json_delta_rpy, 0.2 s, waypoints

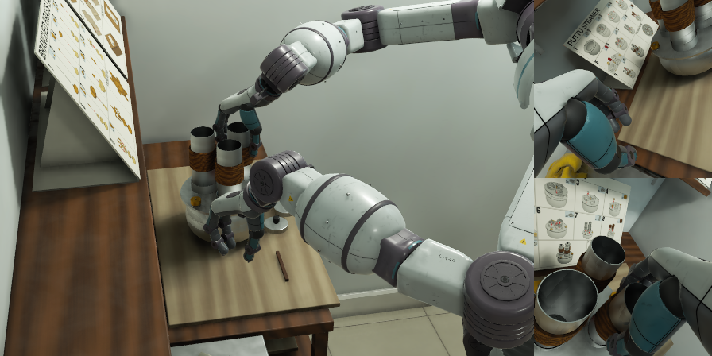R 711 -75 233, 0 1 -100, 85 -52 0, 59, tips 21 17 153, 34 96 155, 9 97 155. L 660 304 206, 0 0 -100, -87 49 0, 33, tips 22 -31 153, 34 -84 155, 9 -84 154. Base. Camera 452 1608 1174, 10 -85 -52, -99 -12 1

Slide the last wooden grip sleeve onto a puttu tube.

{"right": {"position": {"x": 0.2, "y": 0.0, "z": -0.4}, "grip": 0.54, "thumb": {"thumb_x": 0.0, "thumb_y": -2.7, "thumb_z": -0.5}, "index": {"index_x": 0.2, "index_y": 2.1, "index_z": 0.0}, "middle": {"middle_x": -0.1, "middle_y": 2.2, "middle_z": 0.2}}, "left": {"position": {"x": 0.2, "y": -0.1, "z": -0.1}, "rotation": {"roll": 0.0, "pitch": 0.2, "yaw": 0.0}, "thumb": {"thumb_x": -0.1, "thumb_y": -0.1, "thumb_z": 0.0}, "index": {"index_x": 0.5, "index_y": -0.6, "index_z": 0.2}, "middle": {"middle_x": 0.2, "middle_y": 0.1, "middle_z": 0.4}}, "base": {"forward": -0.1, "left": 0.1, "turn_left": 0.0}}
